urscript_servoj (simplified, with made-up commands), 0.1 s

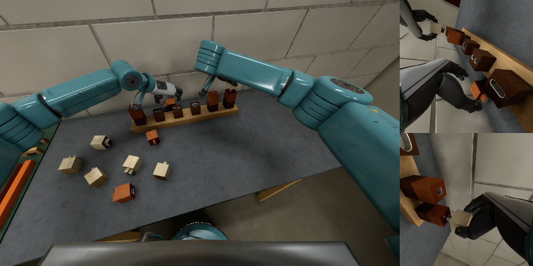R joints 92 10 -79 78 21 -99 24, 658 -131 165, 20 -73 -65, 96 27 -1, 34, tips 16 20 124, 22 69 125, 4 69 126. L joints 85 37 -78 86 70 -46 -33, 653 140 73, 48 15 -87, -29 96 0, 75, tips 15 -2 125, 21 -91 126, 4 -92 126. Torso joints 252. Base. Camera 165 -1 459, 61 0 -79, 0 -100 0
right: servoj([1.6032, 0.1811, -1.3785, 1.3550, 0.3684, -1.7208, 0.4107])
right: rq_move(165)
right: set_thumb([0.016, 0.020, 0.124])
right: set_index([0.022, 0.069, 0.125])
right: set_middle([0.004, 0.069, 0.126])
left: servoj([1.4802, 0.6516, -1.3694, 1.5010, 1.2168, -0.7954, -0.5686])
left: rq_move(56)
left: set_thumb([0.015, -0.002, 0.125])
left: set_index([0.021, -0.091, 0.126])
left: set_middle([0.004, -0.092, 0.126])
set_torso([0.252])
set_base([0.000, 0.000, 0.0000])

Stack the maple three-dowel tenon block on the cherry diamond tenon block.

right: servoj([1.5970, 0.1834, -1.3825, 1.3599, 0.3639, -1.7190, 0.4126])
right: rq_move(204)
right: set_thumb([0.018, 0.048, 0.116])
right: set_index([0.021, 0.052, 0.120])
right: set_middle([0.005, 0.059, 0.122])
left: rq_move(57)
left: set_index([0.022, -0.091, 0.126])
set_base([0.000, 0.000, 0.0002])
